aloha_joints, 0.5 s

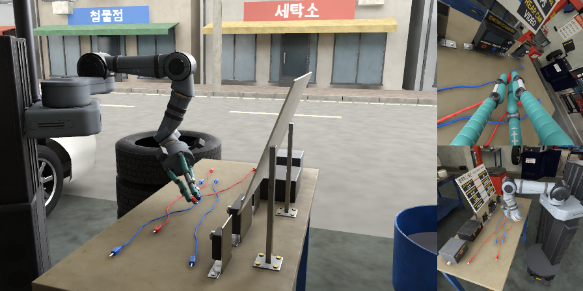R joints -51 80 81 120 80 -95 138, 391 -260 78, 8 -91 -40, 1 -40 92, 14. Torso joints 856. Base. Camera 154 -1252 461, 29 93 -23, 95 -30 1
[-0.899, 1.393, 1.409, 2.103, 1.394, -1.655, 2.403, 0.11, 0.856, 0.000, 0.000, 0.000]

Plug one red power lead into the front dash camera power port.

[-0.890, 1.754, 1.496, 2.205, 0.958, -2.143, 2.452, 0.00, 0.856, 0.000, 0.000, 0.000]
